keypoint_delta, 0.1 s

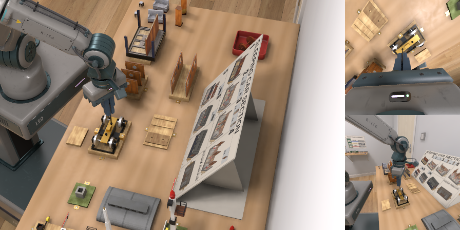R -191 1083 914, 0 100 0, -76 0 -65, 2. Camera 1190, -1 77 64, 100 1 0

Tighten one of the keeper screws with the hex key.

R500503500497500497503500503
